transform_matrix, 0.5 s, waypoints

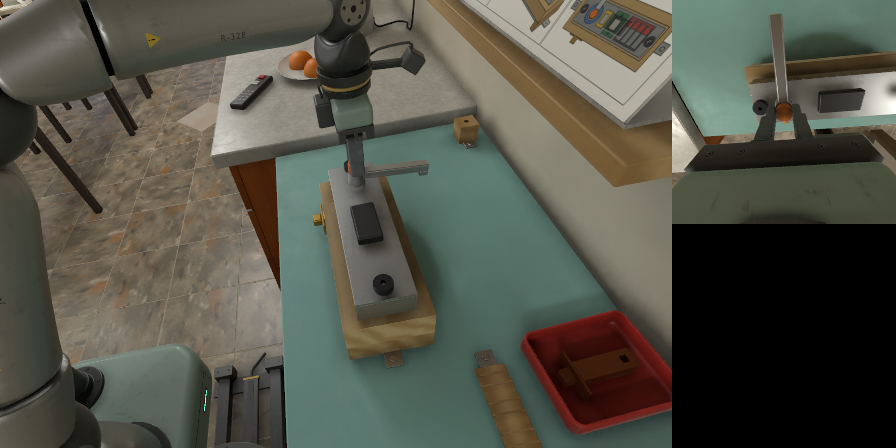R 469 304 163, 0 0 -100, 0 -100 0, 23. Camera 423 -174 524, 0 70 -71, 98 -13 -13
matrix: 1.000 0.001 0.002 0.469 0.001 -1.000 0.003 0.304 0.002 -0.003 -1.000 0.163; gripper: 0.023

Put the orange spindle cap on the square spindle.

matrix: 1.000 -0.007 0.000 0.469 -0.007 -1.000 -0.001 0.305 0.000 0.001 -1.000 0.154; gripper: 0.000
